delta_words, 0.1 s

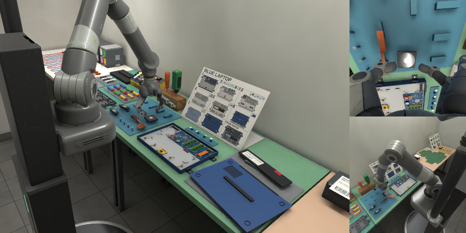R -91 683 1311, 5 100 3, 84 -6 54, 52, tips 0 -39 161, 30 125 157, 0 37 163, -30 125 157. Base. Camera 737, 2 47 88, 100 -5 0

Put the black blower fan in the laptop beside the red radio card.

R down 5 near 1 tipaway 0 open 1t500500500i500500500m500500500r500500500 B500500500
